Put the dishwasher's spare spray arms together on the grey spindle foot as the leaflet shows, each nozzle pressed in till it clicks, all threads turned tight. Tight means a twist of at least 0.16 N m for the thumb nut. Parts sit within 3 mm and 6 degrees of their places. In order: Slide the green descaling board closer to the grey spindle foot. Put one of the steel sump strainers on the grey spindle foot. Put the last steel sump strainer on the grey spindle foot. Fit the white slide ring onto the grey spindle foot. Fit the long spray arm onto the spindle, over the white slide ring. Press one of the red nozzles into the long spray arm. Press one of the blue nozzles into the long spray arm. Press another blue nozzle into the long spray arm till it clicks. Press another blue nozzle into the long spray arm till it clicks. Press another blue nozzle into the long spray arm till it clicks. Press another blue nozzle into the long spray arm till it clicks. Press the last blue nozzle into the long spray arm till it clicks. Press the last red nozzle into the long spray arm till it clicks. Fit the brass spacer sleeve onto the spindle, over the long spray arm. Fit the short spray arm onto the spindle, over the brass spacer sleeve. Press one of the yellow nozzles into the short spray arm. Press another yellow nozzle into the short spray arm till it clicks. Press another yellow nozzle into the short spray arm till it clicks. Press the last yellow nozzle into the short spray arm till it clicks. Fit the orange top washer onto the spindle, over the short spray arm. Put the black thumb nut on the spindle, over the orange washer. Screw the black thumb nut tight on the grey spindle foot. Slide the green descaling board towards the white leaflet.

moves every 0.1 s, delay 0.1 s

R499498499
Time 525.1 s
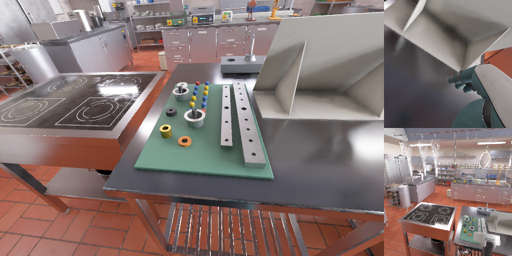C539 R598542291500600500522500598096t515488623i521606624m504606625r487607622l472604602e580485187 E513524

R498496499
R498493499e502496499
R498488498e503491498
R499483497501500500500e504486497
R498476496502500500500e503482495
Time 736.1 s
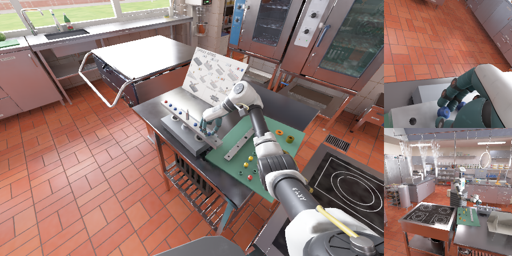C544 R516627372492599491400491499012t515531625i524558626m506561625r490540566l478539559e558603308 E483544

R498498498504500497500t502518494i499494497m500491497r500500497l501500497
R497498497506500495500
R497498496507500494500i499493498m499491497r500500497
R498500495507500496500m499490496r500500497l500500498
R500503495507500501500t501516495i498492497l500500498
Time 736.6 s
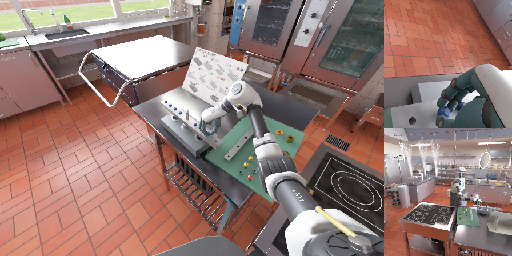C544 R515627372497600498400497499009t515534624i524557625m506560626r491540563l479539556e558605306 E483544

R501506497506500504500m500489495r500500497l500501498
R501507498t502517494r500500497l500501498
R500505499t502518494l500501498
R499502499t502519494i498492497r499501498l500501498
Rt502521492i498491496m499488494l500501498
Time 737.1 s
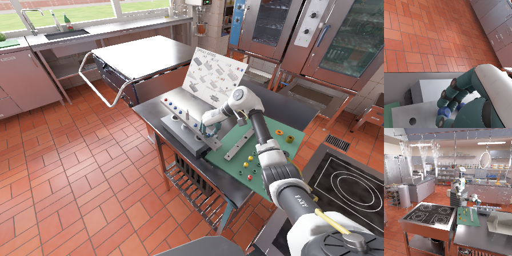C544 R515630372495600506400495498009t515534624i524556625m506559626r491540558l479541553e561608303 E483544

Rt502522492r500501499
Rr500501499l500501499
R499502499m500488494
R499505499500500500500
R499508499i498491497r500501499
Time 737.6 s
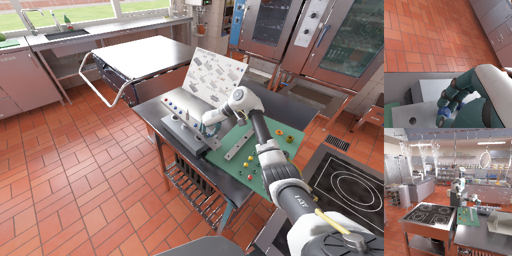C544 R515630372495600506400495498008t515534624i524556625m506558625r490542557l478542551e561608303 E483544

R499512499501500501500
R499514499
hold
hold
R500505500498500499500
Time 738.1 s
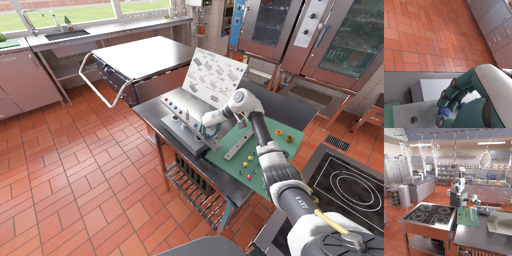C544 R515631373493599509400494498008t515534624i524556625m507559625r490542556l478542551e561609303 E483544

R500498500497500498500
R499493501495500496500
R497489501493500495500t502516494i498493497m499491496
R497489500495500496500t500506498i499498499m500497499
Rt500499500i500501500m500501500
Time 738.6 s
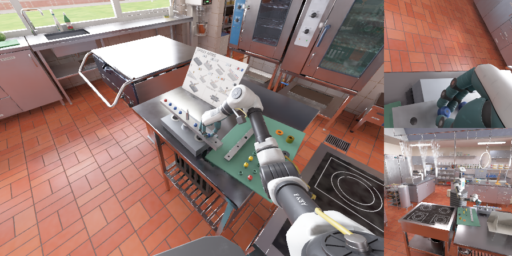C544 R515628372499600501400499498009t515534624i524556625m506559625r490542556l478542551e558606306 E483544

R499497498t500497500i500503500m500503500
R499496498t500495500i500505500m500505500
R500489498t500494500i500509500m500506499r500500503l501498502
R500484499t500496500r500499504l500499503
R499486499t500499500i500504500m500502500r500500505l500499504
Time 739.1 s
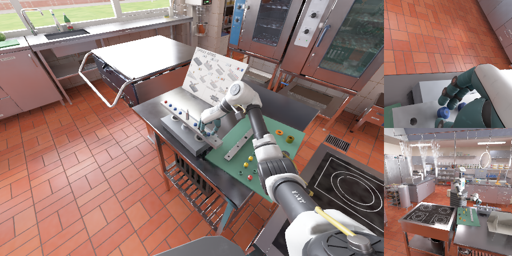C544 R515625372500600500400500498022t515528624i524564625m506565625r490542557l479541552e558605307 E483544

Rr500500504l500499503
Rr500500504l501498504
hold
Rl501499503
R494498499r500500502l500500502
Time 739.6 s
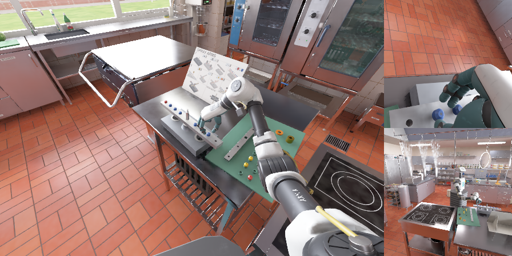C544 R515623372500600500400500498024t515527624i524566625m506567625r490542564l479539558e558604307 E483544

R484498499
R482499499r500499501
R489502499
R497505499r500499501
R501509498
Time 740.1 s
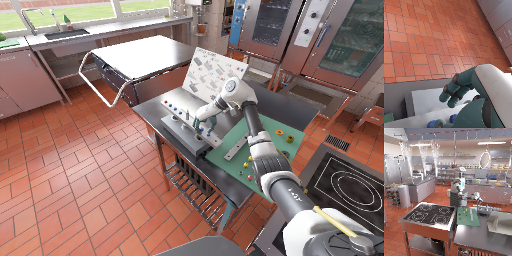C544 R510624372500600500400500498024t515527624i524566625m506567625r490541565l479539559e554605307 E483544

R501512497
R499515498
R498513499t500500501
R498511499
R499507500t500499501
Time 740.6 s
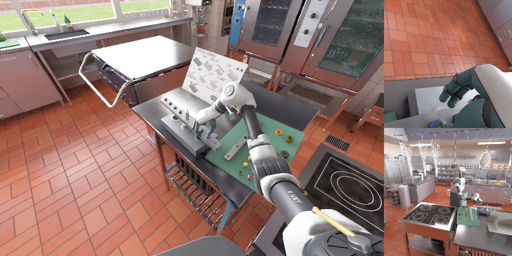C544 R510628372500600501400500498024t515528624i524566625m506567625r490540566l479539559e554607307 E483544

R500501500t500499501
R499495500
R499489500
R500484500
R505482499
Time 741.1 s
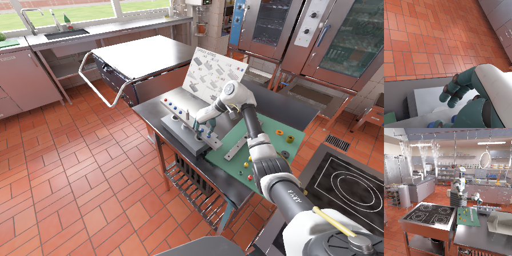C544 R510626372500600500400500498025t515527625i524566625m506567625r490540566l479539559e554606307 E483544

R509484498
R512487498
R511491499
hold
R501498499
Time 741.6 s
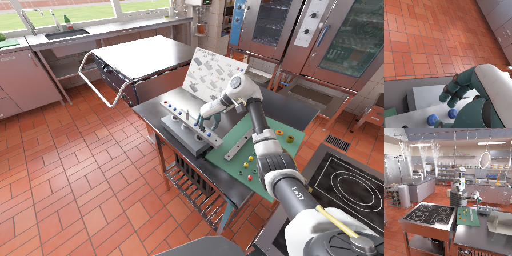C544 R515620372500600500400500498024t515527625i524566625m506567625r490540566l479539559e557603308 E483544

hold
hold
R508497490500498500500
R518497480500495500500
R527501471500493500500
R532506465500492500500
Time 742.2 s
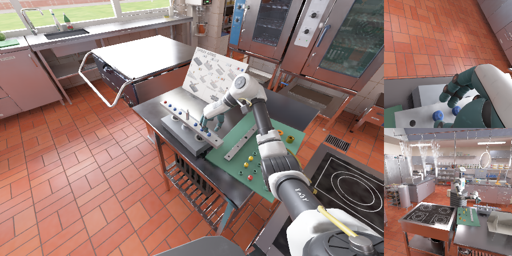C544 R519619368500600500400500495024t515527625i524566625m506567625r490540566l479539559e562604306 E483544

R534509463500492500500
R535511463500491500500
R534512463499491500500
R533513464499491500500
R533515464499491499500
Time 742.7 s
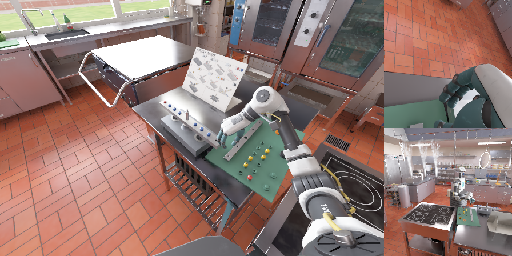C544 R536625351499600501402500480024t515527625i524566625m506567625r490540566l479539559e581606292 E483544

R533517465500491499500
R532520466500492500500
R529522469499493500500
R522522477499494500500
R513519486
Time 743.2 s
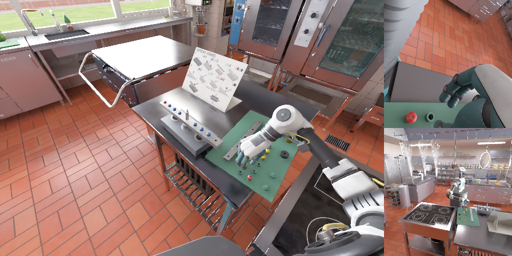C544 R552635334500600501406500466024t515527625i524566625m506567625r490540566l479539559e602596275 E483544

R505512494
hold
hold
hold
hold
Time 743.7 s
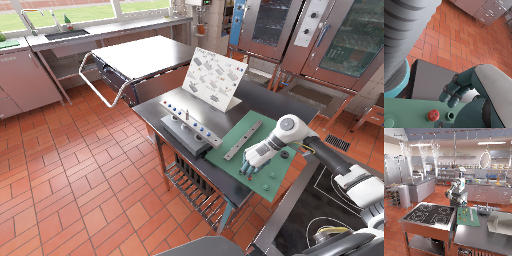C544 R556640330500600500407500464024t515527625i524566625m506567625r490540566l479539559e605593272 E483544

R499498499500499500500
R499500499
R498507499
R498514499
R498517499
R499515500t500507499i500496500m500495500
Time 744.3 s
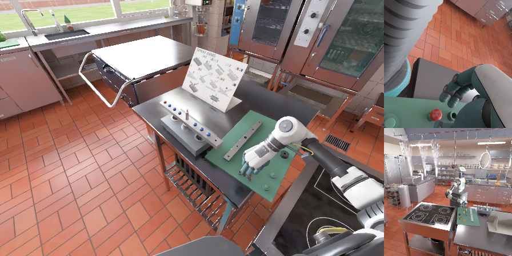C544 R556643330500600500407500463024t515527625i524566625m506567625r490540566l479539559e604596271 E483544

R499510500
Ri500496501m500495500
Rt500504500i500496500m500495500
Rt500499500i500495500m500495500
Ri500494500m500499500
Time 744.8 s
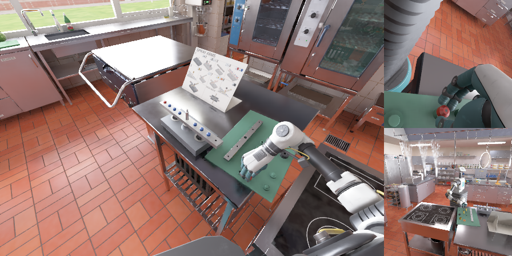C544 R556648330500600500407500463014t515533624i524562626m506561626r490540566l479539559e602599271 E483544

Ri500494500
Rt500501500i499497500m500498500
Rt501510497i499497498m500494498r500500499l500500499
R499493500t502518495i498494497m499491497r500500497l501500497
R499486500t502519494i498493497m499492496
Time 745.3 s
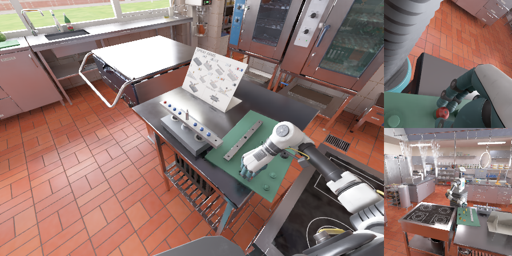C544 R556648330500600500407500463012t515531624i524557626m507558626r490540566l479539559e602599271 E483544

R499481500t502516495r500500497
R499482499i498492497r500500497l501500497
R499489499t501515495i499491497
Rr499500497
R499498500r499500497l500500498
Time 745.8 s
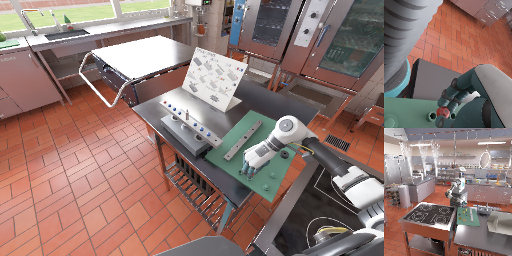C544 R556641330500600500407500463009t515533624i524558626m506558625r491540561l480539554e605594271 E483544

hold
Ri498492497r500501497l500501498
hold
hold
R498499500r500501499l500501499
hold
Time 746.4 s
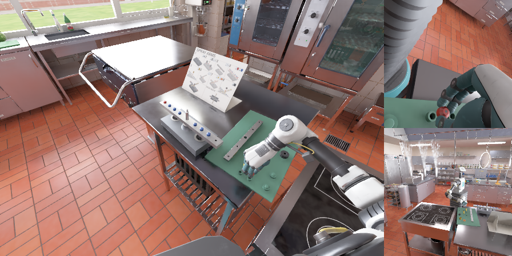C544 R556641330500600500407500463009t515533624i524557625m506558625r490541557l479540552e605594272 E483544

R499499501
Rr500501499l500501500
hold
hold
R492490506500502500500
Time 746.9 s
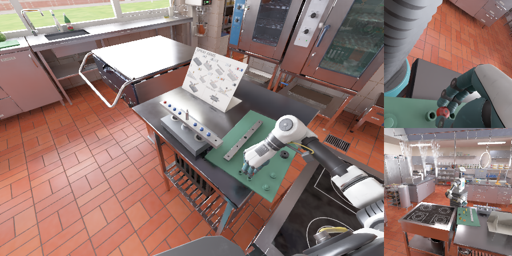C544 R556641330500600500407500463009t515533624i524557625m506558625r490542556l478542551e604595272 E483544

R485481513500504500500
R476475522500507500500
R471474528500509500500
R468475532500510500500
R467476533500510499500
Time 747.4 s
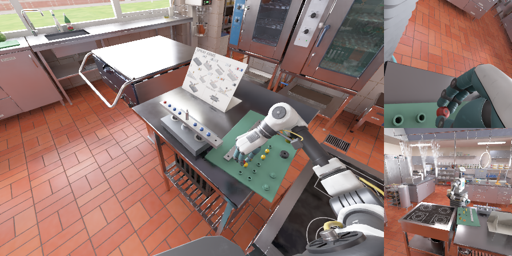C544 R544630342499600500403499475009t515533624i524557625m506558625r490542556l478542551e592603283 E483544

R467478532501511499500
R467479532501511500500t500515495r499501500
R466483533501511500500t500516495i498491497
R467487532500510500500t500515495i498492497
R474497524500508500500t501517494i498491496m500491496
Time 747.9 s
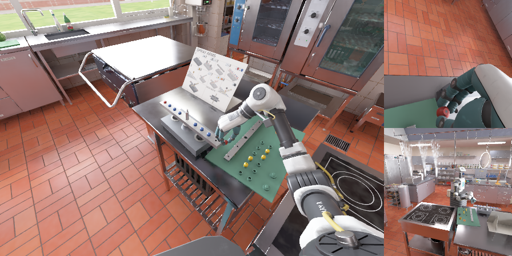C544 R529622357500600500400500492009t514533624i524557625m506558625r490543556l478542551e577606296 E483544

R483506515501506500500t501520493i498490496m500490495
R493507506t502522492i498489496m500489495
Rt501515495i498492497m500492496r500500499
hold
hold
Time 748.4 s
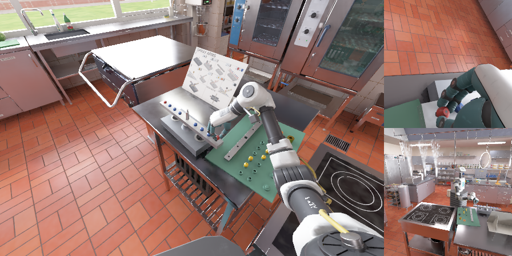C544 R524624363500600500400500498009t514533624i524557625m507558625r490543556l478542551e568607301 E483544

hold
hold
hold
R499498498
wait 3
R498502499498500496500
R497506499496500493500
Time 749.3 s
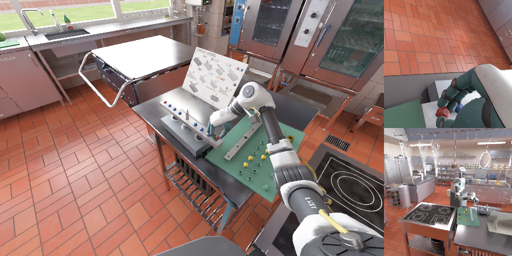C544 R524624363500600500400500498009t514533624i523557625m507558625r490543556l478542551e568607300 E483544

R496510499
R498512499499500498500
R498509500
R497503502
R497500501502500502500
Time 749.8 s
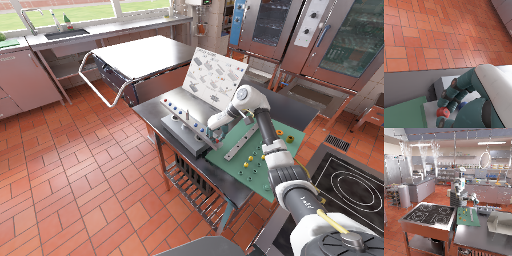C544 R523629363506600496400506498009t514533624i523557625m507558625r490543556l478542551e565608301 E483544

R499500499504500504500t502516495i499493498
R502503496507500505500
R502504496508500506500t503518494i499492497m499491496
R501504497t503521493i498491496m499490496
R500503498502500502500t503523492i498490496m499489495
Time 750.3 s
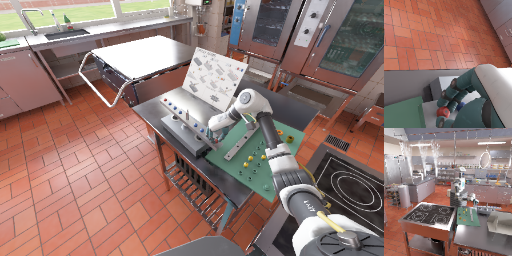C544 R523630364500600504400500498009t514533624i524557625m507558625r490543556l478542551e569610298 E483544

hold
hold
R500501499
R500503499
R500507499501500501500
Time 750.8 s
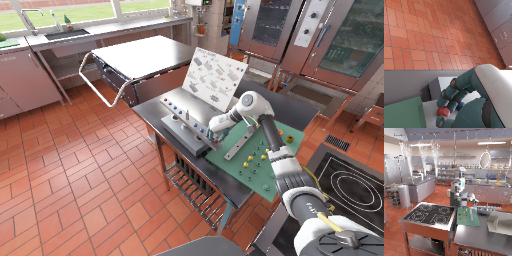C544 R523630364498600507400498498009t514533624i524557625m507558625r490543556l478542551e570610297 E483544

R500511498
R500513499501500501500
R500513499
R500512500
R500508500
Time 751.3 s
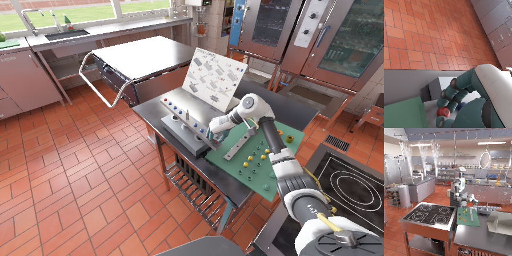C544 R523632364495599509400495498009t514533624i524556625m507557625r490543556l478542551e571611296 E483544

R500501500497500498500
R500494501496500496500
R499487501494500494500
R497485500494500494500t501511496i498495498m499494497
R497489498t500499500i500499500m500499500
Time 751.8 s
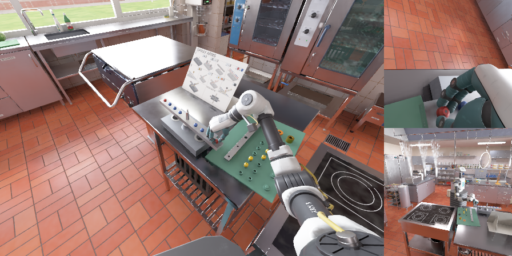C544 R523630364500600504400500498009t514533624i525557625m507558625r490543556l478542551e569609298 E483544

R499495498t500498500i500502500m500502500
Rt500496500i500504500m500504500
R500493499500500501500t500494500i500508500m500508500r500499502l500499501
R500486499500500503500t501495500i500508500m500508500r501497503l500500503
R500484499t501498500i500505500m500505500r500498506l500499503
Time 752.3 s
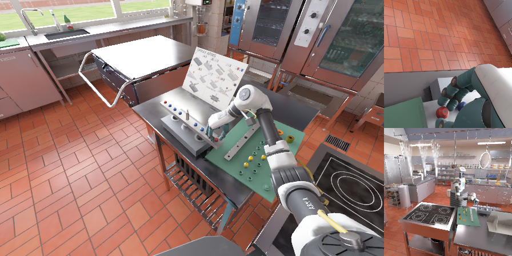C544 R523627364502600500400502498018t514529624i524561625m506562625r490542556l478542551e567608300 E483544

Rt501501500i499502500m500501500r500499504l501498506
R499496498r500500503
Rr500500502l500500503
Rr500500502l500500502
R498499499r500500502
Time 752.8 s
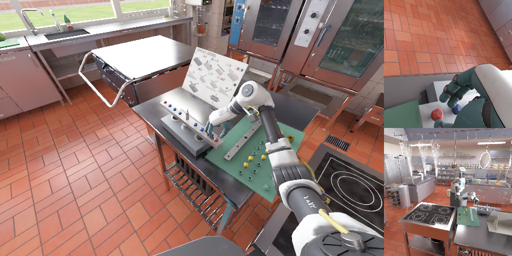C544 R523623364500600500400500498024t515527624i524566625m507567625r490540563l478540558e567607301 E483544

R489498499r500500502
R481498499500500501500r500500502l501500501
R484501499r500500502
R493505498
R499509497
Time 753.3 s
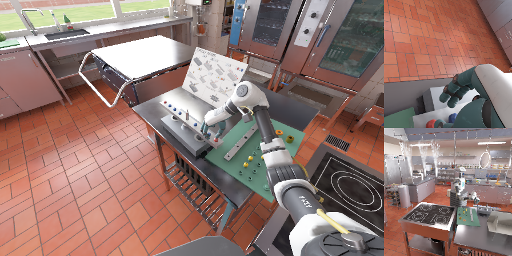C544 R518624364499600500400499498024t515527624i524566625m507567625r490540566l479539560e564608302 E483544

R501513497
R500516498
R497517497
R496513498
R498511499
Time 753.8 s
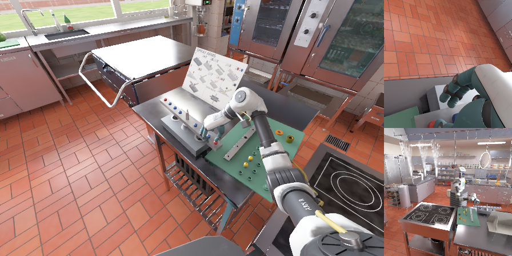C544 R518629364499600501400499498024t515528624i524566625m507567625r490540566l479539560e564610300 E483544

R499504500
R500497500
R499490501
R499483501t502499501
R502480499
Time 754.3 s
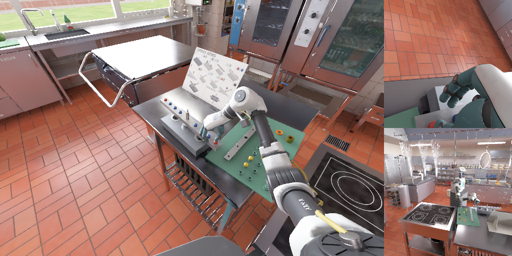C544 R517627363500600500400500498024t515527624i524566625m507567625r490540566l479539560e564609301 E483544

R506481498
R511485498t499500500
R513489499
R509494499
hold
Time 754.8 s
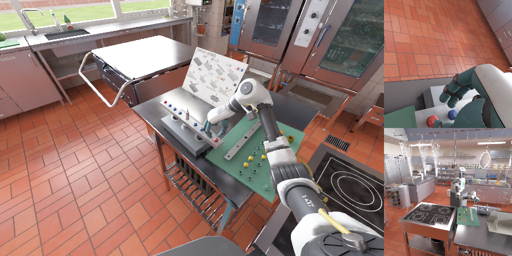C544 R522620363499600500400499498025t515527625i524566625m507567625r490540566l479539560e567606302 E483544

hold
hold
R502497499500505500500
R505495500500510500500
R508495501500514500500
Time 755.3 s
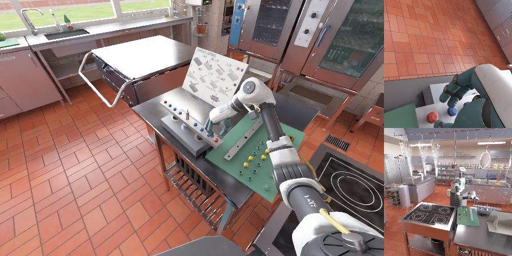C544 R523619364499600500400499503024t515527625i524566625m507567625r490540566l479539560e568606302 E483544

R508497502500516500500
R509499501500517500500
R509500501500517500500
R509500501500518500500
R509500502500518500500
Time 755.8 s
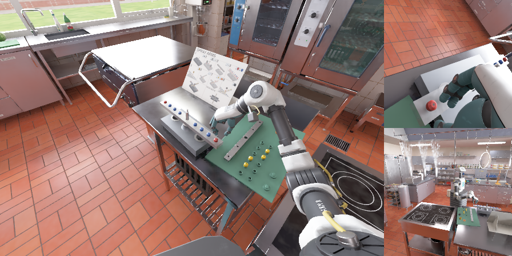C544 R528619365499600500405499531024t515527625i524566625m507567625r490540566l479539560e576605297 E483544

R509501502500517500500
R509502502500517500500
R509503501501517499500
R508505501501517499500
R507507501500514500500
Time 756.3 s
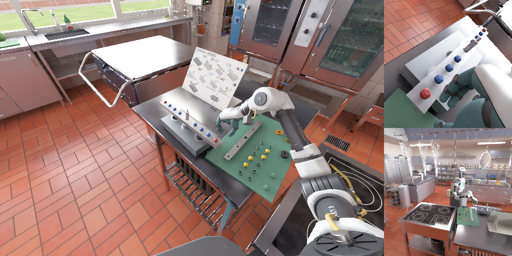C544 R533621366500600500419500558024t515527625i524566625m507567625r490540566l479539560e584604292 E483544

R505507500500510500500
R502504500
hold
R499499499
R499499499500500500500
hold
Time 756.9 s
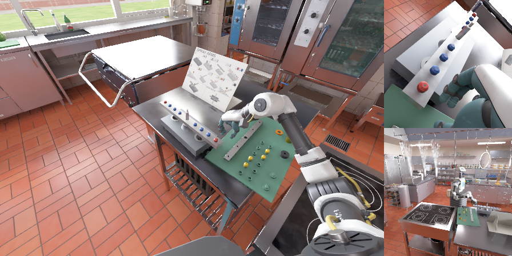C544 R535624367500600500427500568024t515527625i524566625m507567625r490540566l479539560e587604288 E483544

R499503499
R498512499
R498518499
R498516499
R498510498
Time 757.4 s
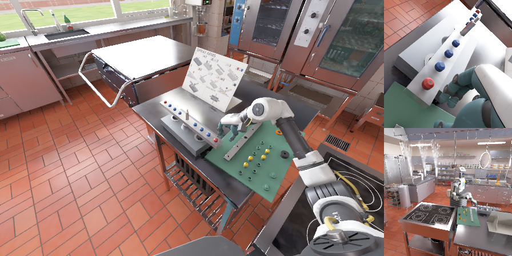C544 R534629367500600500427500568024t515527625i524566625m507567625r490540566l479539560e586606287 E483544

R498504497
R497500497
R497498497
R497498497
R497498497
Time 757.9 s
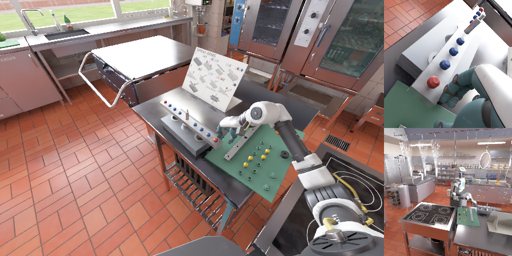C544 R534631366500600500427500568024t515527625i524566625m507567625r490540566l479539560e586607286 E483544

hold
R498498498
R499496499
R501491500
R501484501
